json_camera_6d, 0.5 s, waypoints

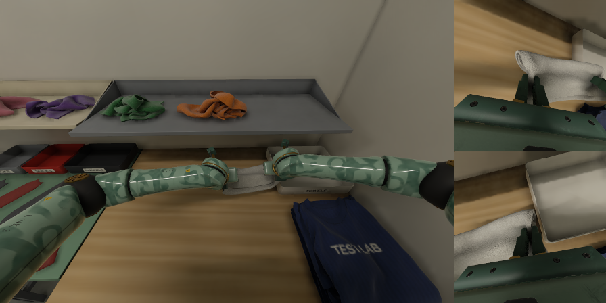R 199 81 641, 10 22 97, 99 -5 -9, 9. L -2 104 613, 19 20 96, 98 -12 -16, 11. Base. Head 0 40. Camera 610, 0 -76 -64
{"right": {"position": [0.199, 0.081, 0.641], "rotation": [-0.028, -0.975, 0.221, 0.994, -0.049, -0.094], "gripper": 0.009}, "left": {"position": [-0.002, 0.104, 0.613], "rotation": [-0.087, -0.971, 0.221, 0.979, -0.125, -0.162], "gripper": 0.011}, "base": [0.000, 0.000, 0.000], "head": [-0.001, 0.699]}

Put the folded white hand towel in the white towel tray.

{"right": {"position": [0.241, 0.033, 0.695], "rotation": [-0.039, -0.985, 0.170, 0.976, -0.074, -0.205], "gripper": 0.005}, "left": {"position": [0.040, 0.062, 0.658], "rotation": [-0.096, -0.978, 0.187, 0.980, -0.126, -0.152], "gripper": 0.007}, "base": [0.000, 0.000, 0.000], "head": [-0.001, 0.699]}
